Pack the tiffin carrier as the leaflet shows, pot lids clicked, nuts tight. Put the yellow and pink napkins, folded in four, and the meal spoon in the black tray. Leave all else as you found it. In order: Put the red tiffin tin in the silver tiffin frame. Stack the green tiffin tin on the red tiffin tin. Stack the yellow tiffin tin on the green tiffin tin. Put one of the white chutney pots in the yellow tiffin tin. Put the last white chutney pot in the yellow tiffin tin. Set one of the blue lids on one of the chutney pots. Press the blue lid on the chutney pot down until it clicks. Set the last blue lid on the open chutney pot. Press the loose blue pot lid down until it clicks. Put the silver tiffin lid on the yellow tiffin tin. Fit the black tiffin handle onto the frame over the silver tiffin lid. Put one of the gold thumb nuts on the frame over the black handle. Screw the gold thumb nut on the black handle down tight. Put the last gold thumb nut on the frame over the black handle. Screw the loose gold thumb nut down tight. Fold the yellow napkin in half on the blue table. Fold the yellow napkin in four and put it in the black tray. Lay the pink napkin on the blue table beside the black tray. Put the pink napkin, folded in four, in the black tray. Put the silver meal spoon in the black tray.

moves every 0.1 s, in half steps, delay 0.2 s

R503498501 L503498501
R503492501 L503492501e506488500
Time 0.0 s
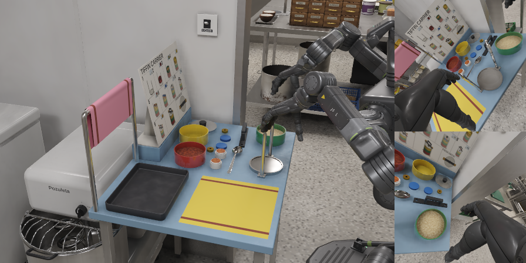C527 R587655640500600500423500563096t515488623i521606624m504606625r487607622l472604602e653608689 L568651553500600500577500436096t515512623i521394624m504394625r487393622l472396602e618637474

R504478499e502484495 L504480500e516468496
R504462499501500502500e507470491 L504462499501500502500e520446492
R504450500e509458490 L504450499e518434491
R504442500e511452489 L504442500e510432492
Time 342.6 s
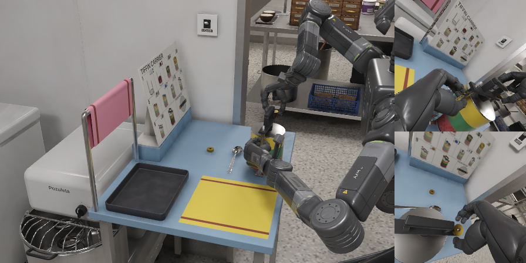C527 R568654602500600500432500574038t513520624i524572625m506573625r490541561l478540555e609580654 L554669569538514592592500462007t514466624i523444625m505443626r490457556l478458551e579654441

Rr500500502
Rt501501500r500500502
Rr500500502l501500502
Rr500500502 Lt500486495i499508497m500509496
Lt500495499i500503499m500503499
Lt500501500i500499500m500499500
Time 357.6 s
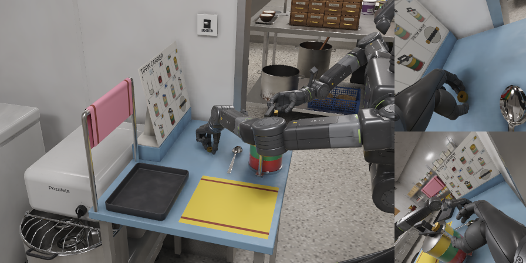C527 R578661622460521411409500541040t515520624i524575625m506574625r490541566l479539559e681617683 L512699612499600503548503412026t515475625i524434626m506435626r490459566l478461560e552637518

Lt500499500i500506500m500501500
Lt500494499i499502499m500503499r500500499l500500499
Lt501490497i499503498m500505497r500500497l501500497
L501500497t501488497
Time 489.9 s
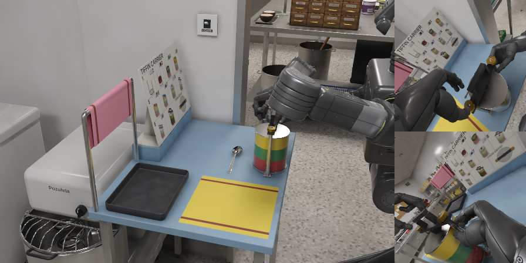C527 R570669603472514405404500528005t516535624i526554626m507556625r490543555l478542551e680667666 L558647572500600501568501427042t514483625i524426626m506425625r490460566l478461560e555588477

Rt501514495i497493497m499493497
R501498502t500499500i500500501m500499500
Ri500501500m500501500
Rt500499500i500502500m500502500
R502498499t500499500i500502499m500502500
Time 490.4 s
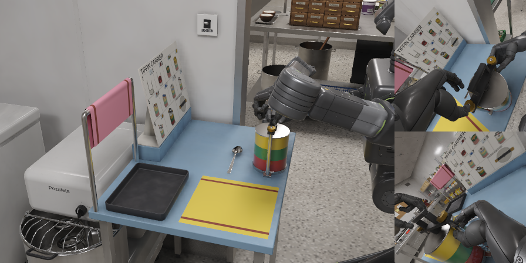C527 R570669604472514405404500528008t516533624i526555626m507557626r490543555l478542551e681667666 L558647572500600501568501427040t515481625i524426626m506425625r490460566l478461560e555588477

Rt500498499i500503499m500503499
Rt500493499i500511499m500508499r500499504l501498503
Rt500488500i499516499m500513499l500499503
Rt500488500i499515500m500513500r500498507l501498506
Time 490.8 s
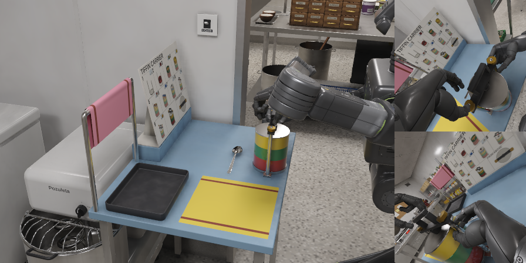C527 R570669604472514405404500528013t515531624i526558625m507560625r490543556l478542551e681667666 L558647572500600501568501427040t515481625i524426626m506425625r490460566l478461560e555588477

Rt500493500i498509500r500499504l500499503
hold
Rr500500502l500500502
R501496504502500499500i499500500 L499494496e504492500
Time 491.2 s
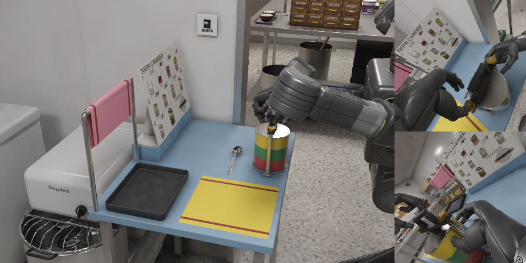C527 R570669604472514405404500528039t515519624i525574625m507574625r490541562l478540556e681667666 L558647572500600501568501427040t515481625i524426626m506425625r490460566l478461560e555588477

R504492511504500499500r500500502 L497492497
R508486520506500500500r500500502l500500502e509472516 L494488496
R509484529506500500500 L493486494
R510484530507500497500l501500501 L493482492
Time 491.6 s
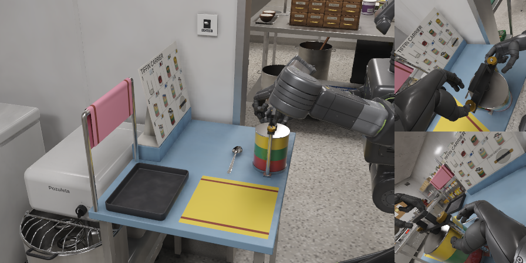C527 R570668606472516405404500528040t515519624i523575625m507574625r490541564l478540558e682664668 L558646572500600501568501427040t515481625i524426626m506425625r490460566l478461560e556587476

R507484529509500496500l501499501 L493482492
R497480525514498497500 L493482492
R486478519519498494500 L491486493
R472476511527500491500 L488488492
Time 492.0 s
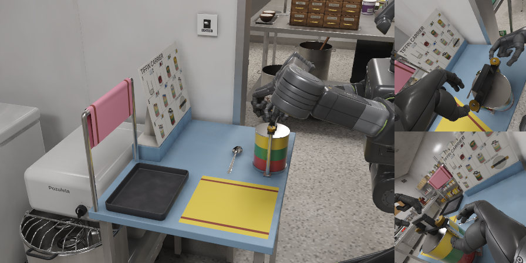C527 R572665613472522406404500529040t515519624i523575625m507574625r490541566l479539560e683656672 L557643571500600501568501427040t515481625i524426626m506425625r490460566l478461560e557586474

R462474509530500490500 L487490490500498500500t500501500i500499500
R459474510533500491500 L486492486502494499500
R458474508535502490500 L483494485504490499500m500499500
R458472504535502490500 L483496485504488499500
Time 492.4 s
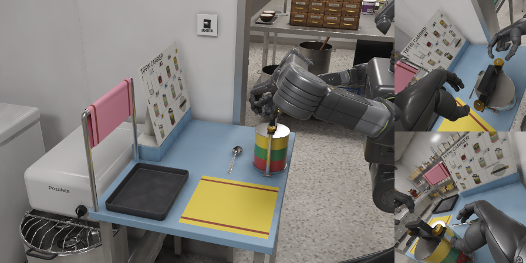C527 R566661616475541412404500527040t515519624i523575625m507574625r490541566l479539560e673644680 L554641569500600501569501427041t515481625i524425626m506425625r490460566l478461560e557586472

R458472502533500491500m500501500 L481498486504486499500t500501500i500499500
R462472498533500491500 L481500484504486499500
R467474494535500490500t500499500i500501500 L478502483504486499500m500499500
R470476490536500492500 L480502482502488499500
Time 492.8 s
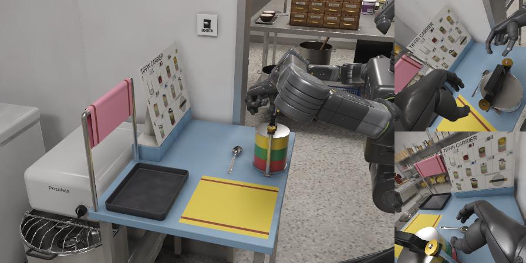C527 R558657617478563425404500528041t515519624i523575625m507574625r490541566l479539560e658648680 L551640567501600504575502434042t515482625i524425626m506425625r490460566l478461560e558587469

R474478489534498493500m500501500 L480500482502488499500t500501500i500499500m500499500
R476480488534498493500 L481500484504486499500
R476478488536498492500t500499500i500501500m500502500 L481500484504486499500t500501500i500499500m500499500e506500487
R477478486533498491500 L481500484504488499500
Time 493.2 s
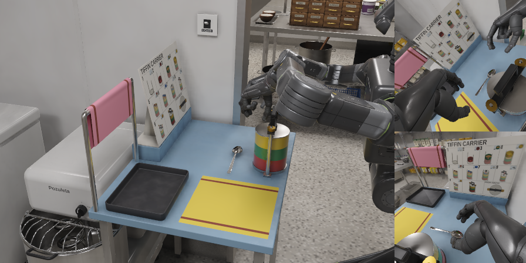C527 R552653617483580443404499527042t515518624i523576625m507575625r490541566l479539560e642647677 L546641564502600506581502441044t515483625i524424626m506424625r490460566l478461560e558588466

R476478484533496491500t500498500i500502500 L481500484504486499500t500501500i500499500m500499500
R478480483534496493500 L481500484504486499500
R478480483536498492500m500501500 L481500484504486499500t500502500i500499500m500499500
R479480485536498492500t500499501 L483500483504488499500
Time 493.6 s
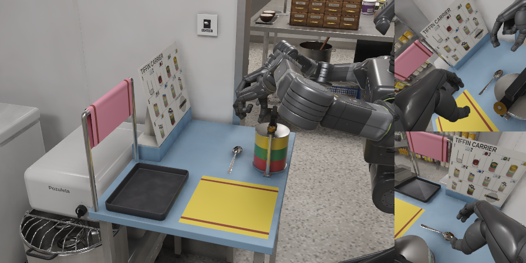C527 R546650615489593464403498525045t515517624i523577625m507577625r490541566l479539560e625643673 L542641561502600509587502450046t515483625i524423626m506423625r490460566l478461560e559589464

R476478484534498493500t500499501i500501501m500501500 L483500483504488499500i500499500m500499500
R478480483534498493500 L483500483502488499500
R479480485534498493500t500499500i500501500m500501500 L481500486502486499500i500499500m500499500
R481482486530498494500 L484500487502488499500
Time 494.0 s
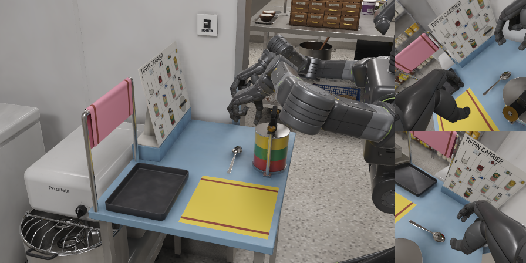C527 R541646612495599488403498523048t515515625i524578625m507578625r490541566l479539560e611635666 L537642558503599512591502458048t515485625i524422626m506422625r490460566l478461560e560590462

R484484487526498494500e460458471 L487500488504490499500
R487488490522498496500e473460481 L490500491502492499500
R491490495516498498500e485466489 L493498494502494499500
R497494497e493482494 L497498497
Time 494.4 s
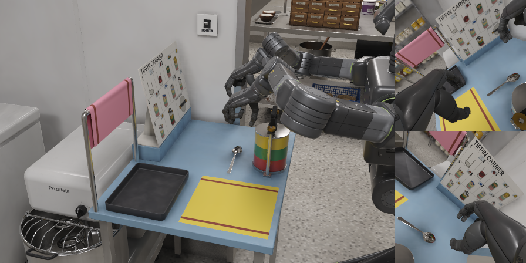C527 R537643610500600509402498521049t515515624i524579625m507579625r490541566l479539560e602626660 L534642555503599514594502466049t515485625i524421626m506421625r490460566l478461560e560591460

hold
R502498499500500500500
R503498501
hold
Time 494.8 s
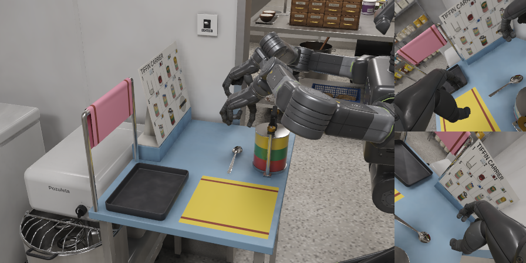C527 R536642610500599514402497520049t515515624i524579625m507579625r490541566l479539560e601624660 L533642554503599514595502468049t515485625i524421626m506421625r490460566l478461560e560591460

hold
L504496500
R504498500 L505496502
R505498502 L505496502
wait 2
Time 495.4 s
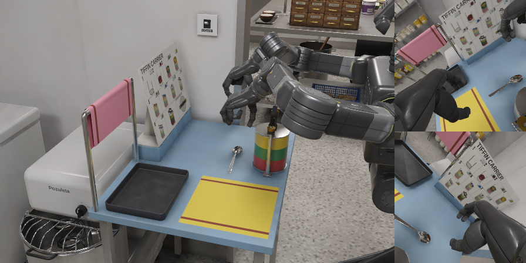C527 R537642610500599514402497520049t515515624i524579625m507579625r490541566l479539560e602624660 L533642554503599514595502468049t515485625i524421626m506421625r490460566l478461560e560591460

hold
B500502499
B499508497
B497518492
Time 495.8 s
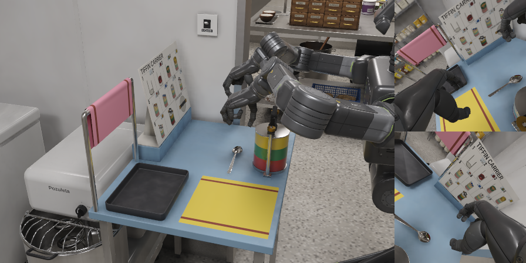C527 R537642610500599514402497520049t515515624i524579625m507579625r490541566l479539560e602624660 L533642555503599514595502468049t515485625i524421626m506421625r490460566l478461560e560591460

B495529488
B494539484
B494546482
B493552479
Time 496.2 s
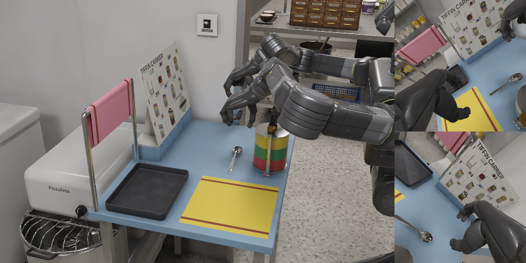C527 R537642605501599514403497523049t515515624i524579625m507579625r490541566l479539560e603624649 L532642549503599514594502465049t515485625i524421626m506421625r490460566l478461560e556591451

B493558476
B492561474
B492562474
B492561475
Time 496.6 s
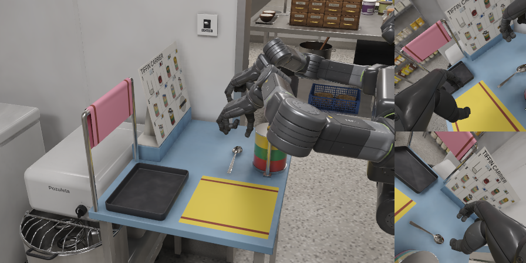C527 R537642589502599514404497529049t515515624i524579625m507579625r490541566l479539560e607624628 L528642533504599514591502459049t515485625i524421626m506421625r490460566l478461560e545591434

R502498499 B492559476
B492555478
B493549480
B495542482
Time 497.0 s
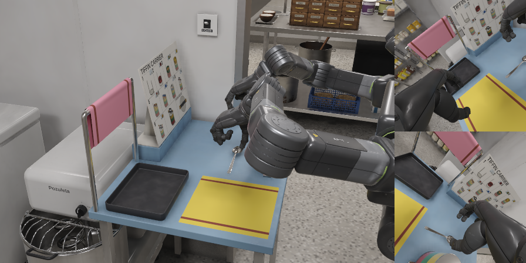C527 R536642570503599514407497536049t515515624i524579625m507579625r490541566l479539560e608624605 L523642515505599514588502452049t515485625i524421626m506421625r490460566l478461560e532591416

B496534485
B496525490
B497515494
hold
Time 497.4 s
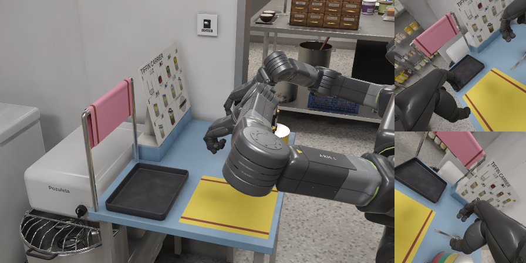C527 R534642558504599514409497541049t515515624i524579625m507579625r490541566l479539560e609624592 L518642505506599513585502448049t515485625i524421626m506421625r490460566l478461560e524591407

hold
hold
hold
hold
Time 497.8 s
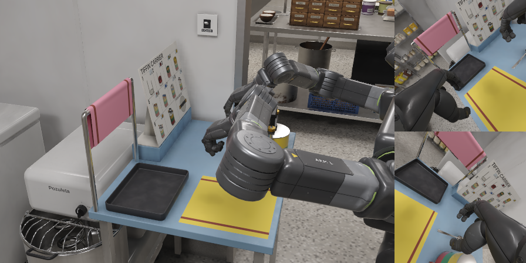C527 R534642557503599514409497542049t515515624i524579625m507579625r490541566l479539560e609624591 L518642504506599513585502447049t515485625i524421626m506421625r490460566l478461560e523591406

hold
hold
hold
hold
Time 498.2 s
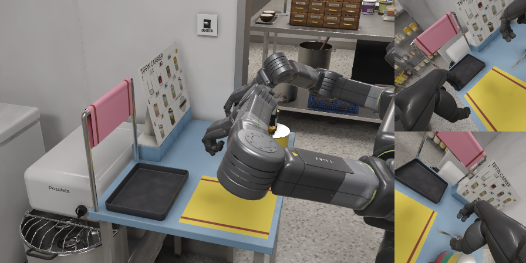C527 R534642557504599514409497542049t515515624i524579625m507579625r490541566l479539560e608624591 L518642503506599513585502447049t515485625i524421626m506421625r490460566l478461560e523591405

R502518499 L503518500
R502540496 L503540498
R504564495 L504564495
R504576495 L504576495498498501500
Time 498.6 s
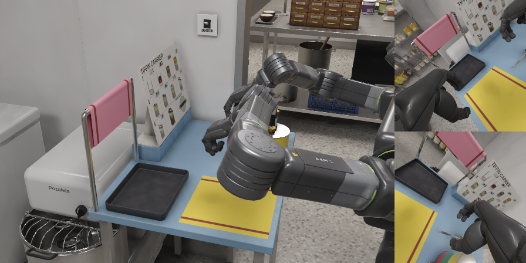C527 R534645557504599514409497542049t515515624i524579625m507579625r490541566l479539560e609626591 L518645504506599513585502447049t515485625i524421626m506421625r490460566l478461560e522593406

R504584495498500501500 L505584494e489532512
R502586496 L504586495
R502586496 L504584495500498500500
R503584493 L505584494
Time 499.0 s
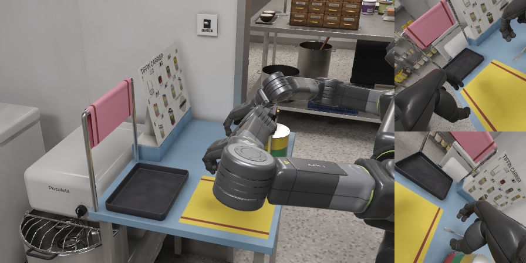C527 R534661556503599513409497542049t515515624i524579625m507579625r490541566l479539560e612635591 L518661503506599512585502448049t515485625i524421626m506421625r490460566l478461560e520601407

R503586493497500500500e515548494 L505586494498498501500
R504584495e516548491 L504584495
R502578496 L504576495
R502566496 L502564496e496534512
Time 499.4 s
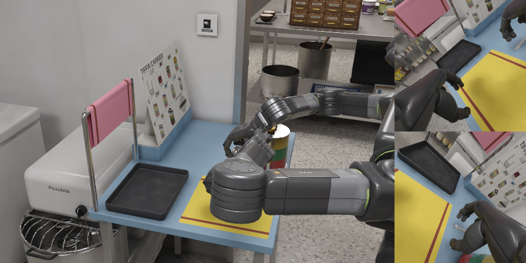C527 R534680555504599512409498542049t515515624i524579625m507579625r490541566l479539560e615644590 L519680501505599512586501449049t515485625i524421626m506421625r490460566l478461560e518611410

R502548496 L502550496
R502534496 L503534498
R502514499 L503516498
hold
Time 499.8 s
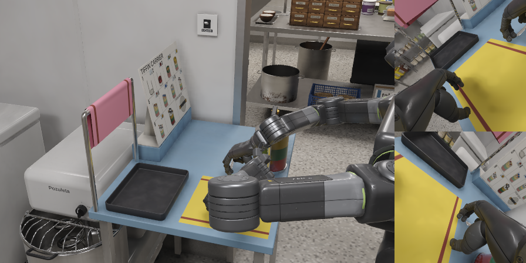C527 R534693554504599512409498542049t515515624i524579625m507579625r490541566l479539560e617649589 L519693501505599511586501449049t515485625i524421626m506421625r490460566l478461560e517617411

R502498499
R502498499
hold
hold
hold
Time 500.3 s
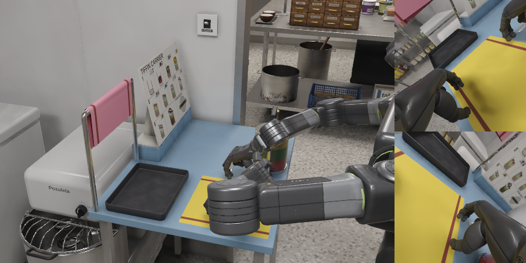C527 R534694554504599512409498542049t515515624i524579625m507579625r490541566l479539560e617650589 L519694501505599511586501449049t515485625i524421626m506421625r490460566l478461560e517618411

L500496500
hold
L500498500
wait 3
R502502499 L503502500
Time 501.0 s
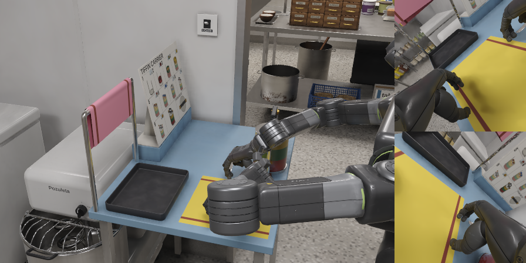C527 R534694554504599512409498542049t515515624i524579625m507579625r490541566l479539560e617650589 L519694501505599511586501449049t515485625i524421626m506421625r490460566l478461560e517618411

R502506499 L503506500
R502512499 L502512499
R502514499 L502514499
R503516500 L502514499
R503514500 L503512500
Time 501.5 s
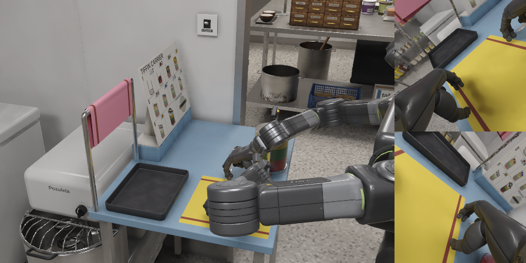C527 R534696554504599512409498542049t515515624i524579625m507579625r490541566l479539560e617651588 L519696501505599511586501449049t515485625i524421626m506421625r490460566l478461560e517620412

R503510500 L503510500
R502504499 L502506499
R502502499 L502502499
L502502499498498501500
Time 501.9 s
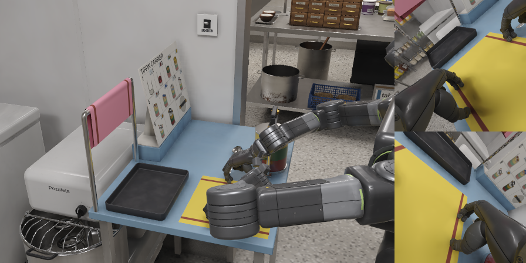C527 R535699554504599512409498542049t515514624i524579625m507579625r490541566l479539560e617652588 L519699501505599512586502449049t515485625i524421626m506421625r490460566l478461560e517621412

hold
Lt501501500
hold
Rt501504500i500499500m499498500 Lt501497500i500502500m500501500
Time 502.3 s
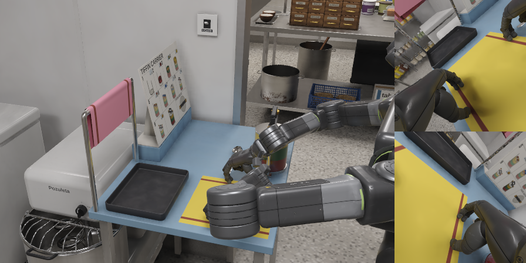C527 R535699554504599512409498542049t514514624i523579625m507579625r490541566l479539560e617652588 L519699501505599511586502449049t515485624i524421626m506421625r490460566l478461560e517621413

Rt501513499i500494500m499494499r500500498l500501498 Lt501490499i499505499m500504499r500500499l501499499
Rt502521497i499490499m499491498r500500497l501500497 Lt501482497i499508498m500508498r500500497l501500497
Rt502522496i499489499m500490498l501500497 Lt500501500i500499500m500501500r500501500l501500500
Ri499490498m500491498r500500497l501500497 Lt499503501i500498501r500500501l500500501
Rt499486502i501504501m501505502r500500502l500500502 Lt500499501i500502501m500501501r500500501l500500501
